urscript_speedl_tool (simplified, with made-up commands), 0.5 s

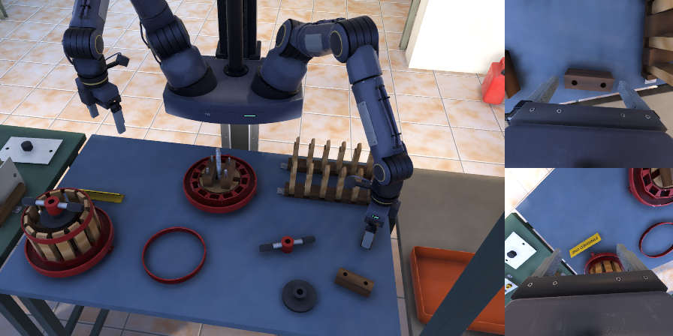R -384 684 870, 0 100 1, 80 1 -60, 100. L 327 889 673, 0 100 0, 45 0 89, 110. Base. Camera 931, 0 70 71, 100 0 0

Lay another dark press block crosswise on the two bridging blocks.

right: speedl(in_tool([0.000, -0.001, 0.000, 0.00, 0.00, 0.00]), a=5)
right: rq_move(22)
left: speedl(in_tool([0.000, 0.000, 0.035, 0.00, 0.01, 0.00]), a=5)
left: rq_move(75)
set_base([0.000, 0.000, 0.000])
